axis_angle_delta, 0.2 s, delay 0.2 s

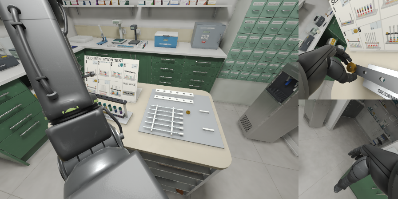R 415 -340 1117, 1 0 -100, 88 -48 1, 81, tips 13 -10 103, 18 89 104, 3 90 105, -11 90 102, -24 88 86. L 103 709 1020, 0 -1 -100, -4 -100 1, 33, tips 13 -17 104, 20 -62 105, 5 -62 105, -8 -33 55, -17 -33 50. Base. Head 54 41. Camera 101 68 1402, 45 61 -65, 80 -59 0

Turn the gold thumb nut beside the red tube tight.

right position: 0.1 0.0 0.0; rotation: 0.80 0.59 0.10 0.1; middle: 0.0 0.0 0.0; ring: 0.0 0.0 0.0
left position: 0.1 0.1 -0.1; rotation: 0.04 0.01 1.00 17.8; gripper: 3.3; thumb: -0.1 0.0 0.0; index: 0.0 0.0 0.0; middle: 0.0 0.0 0.0; little: 0.0 0.0 0.0
base: 0.0 0.0 0.0
